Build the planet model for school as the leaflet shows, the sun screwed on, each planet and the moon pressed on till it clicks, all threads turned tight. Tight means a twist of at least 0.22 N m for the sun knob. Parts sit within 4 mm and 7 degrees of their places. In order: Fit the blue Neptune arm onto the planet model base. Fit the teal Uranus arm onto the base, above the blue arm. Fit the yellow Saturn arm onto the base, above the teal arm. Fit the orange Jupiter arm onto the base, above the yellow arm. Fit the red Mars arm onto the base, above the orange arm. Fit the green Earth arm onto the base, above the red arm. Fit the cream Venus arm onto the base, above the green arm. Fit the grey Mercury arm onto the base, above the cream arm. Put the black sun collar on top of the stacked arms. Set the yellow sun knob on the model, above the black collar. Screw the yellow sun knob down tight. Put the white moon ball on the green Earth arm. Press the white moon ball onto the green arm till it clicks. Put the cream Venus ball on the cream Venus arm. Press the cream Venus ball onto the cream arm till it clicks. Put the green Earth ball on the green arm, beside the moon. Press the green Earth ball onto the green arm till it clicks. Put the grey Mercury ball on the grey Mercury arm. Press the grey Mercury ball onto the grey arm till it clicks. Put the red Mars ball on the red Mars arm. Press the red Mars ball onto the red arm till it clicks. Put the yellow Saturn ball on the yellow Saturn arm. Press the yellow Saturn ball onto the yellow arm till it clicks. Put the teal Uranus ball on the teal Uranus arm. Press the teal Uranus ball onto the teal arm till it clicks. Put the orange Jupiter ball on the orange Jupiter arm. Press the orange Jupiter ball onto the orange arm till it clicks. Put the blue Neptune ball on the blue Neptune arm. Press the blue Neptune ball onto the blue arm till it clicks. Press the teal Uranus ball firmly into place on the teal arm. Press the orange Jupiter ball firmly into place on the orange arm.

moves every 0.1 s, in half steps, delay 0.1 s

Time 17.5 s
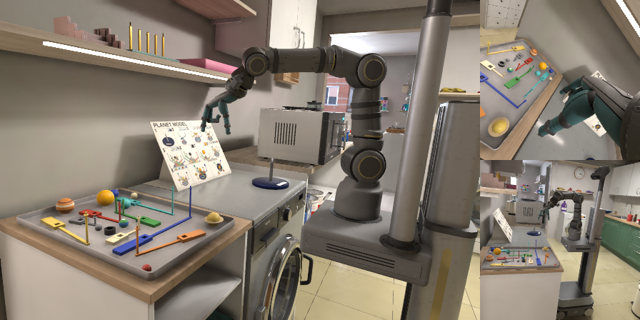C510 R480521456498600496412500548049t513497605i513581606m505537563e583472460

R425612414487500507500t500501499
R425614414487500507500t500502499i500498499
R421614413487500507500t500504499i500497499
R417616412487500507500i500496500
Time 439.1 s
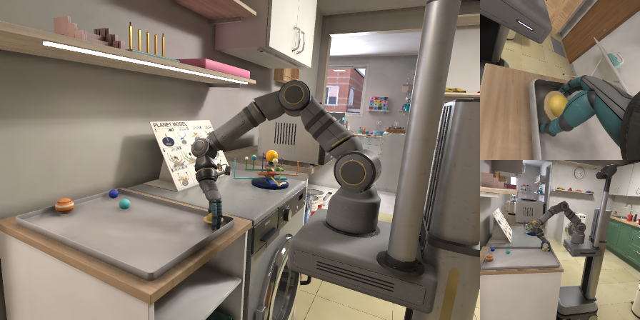C510 R485582448500600500530500405066t513500604i518578605m504578605e540493464

Rt500504500i500496500m500497500
Rt500506500i500494500m500495500
Ri500494500m500495500
Rt500506500i500494500m500495500
Rt500505500i500494500m500495500
Rt500505500i500494500m500495500
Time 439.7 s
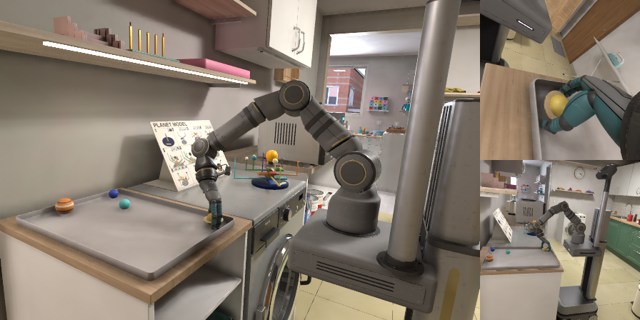C510 R485582448500600500530500405052t513507604i518571605m504572605e540493464

Rt499500500i500498500m500495500
Ri500501500m500495500
Ri500501500m500495500
Rm500495500
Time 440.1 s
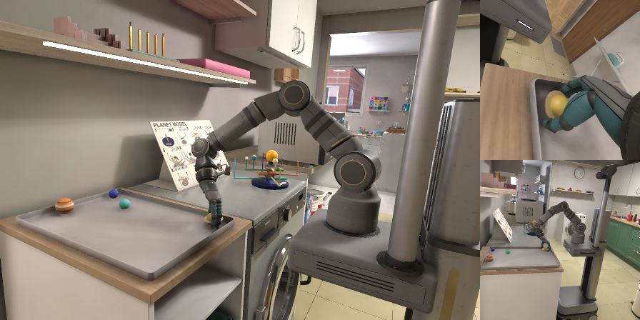C510 R485582448500600500530500405048t512507604i518569605m504566605e540493464

Rm500495500
Rm500495500
Rm500495500
Rm500495500
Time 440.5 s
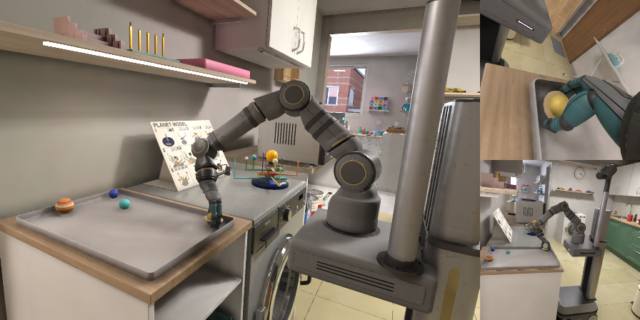C510 R485582448500600500530500405045t512507604i518570605m504561605e540493464

Rt501504500i500498500m500500499
Rt501509500i500495500m500500499
Rt501513499i499492500m500498499
Ri499492499
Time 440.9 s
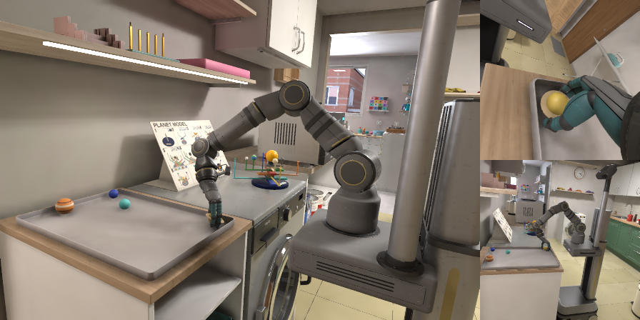C510 R485582448500600500530500405040t513511604i518568605m504559605e540493464

Rt500510499i500491499m500495499
Ri500491499
Rm500497500
Rt501509499i499491499
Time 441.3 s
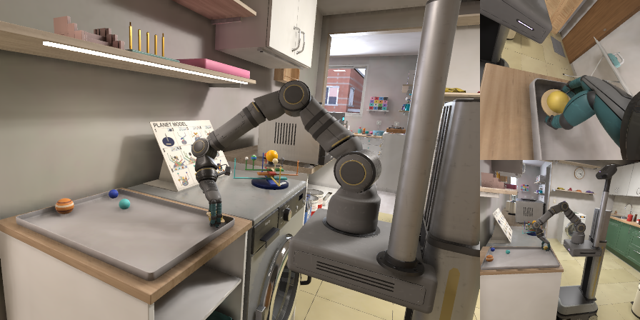C510 R485582448500600500530500405033t512514604i518566605m504555604e540493464

hold
hold
hold
Ri500492499
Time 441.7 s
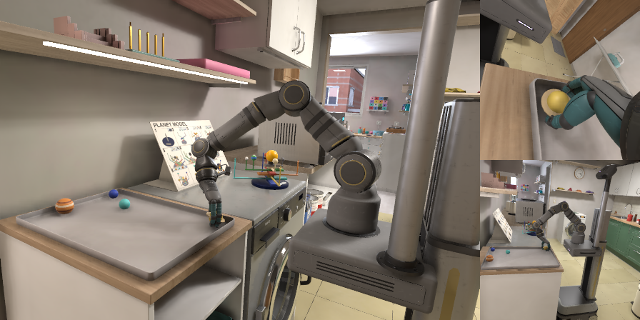C510 R485582448500600500530500405033t512515604i518565605m504554605e540493464

hold
hold
Rt500504500i500496500
Rt500499500i499500500m500501500
Ri500501500
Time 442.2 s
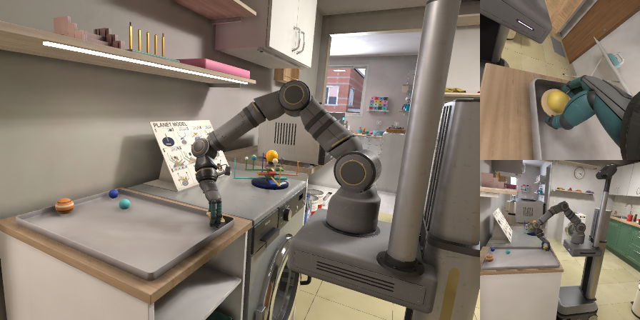C510 R485582448500600500530500405034t512514604i518566605m504554605e540493464

Rt500499500i500501500m500502500
Rt500499500i500502500m500503500
Rt500498500i500502500m500503500
Rt500497500i500502500m500503500
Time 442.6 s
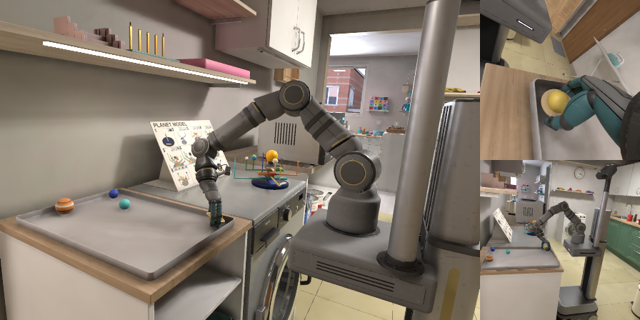C510 R485582448500600500530500405038t512512604i518569605m504557605e540493464

Ri500502500
Rt500499500i500501500
Ri500499500m500503500
Rt501498500i500502500m500511500
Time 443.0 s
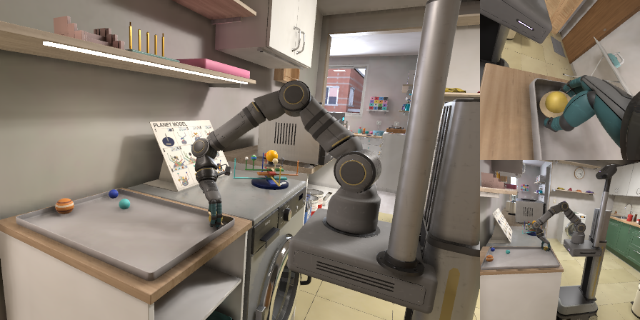C510 R485582448500600500530500405043t512510604i518570605m504559605e540493464

Rt501499500i500501500
hold
Rt500499500i500499500m500503500
Rt500496500i500502500m500504500
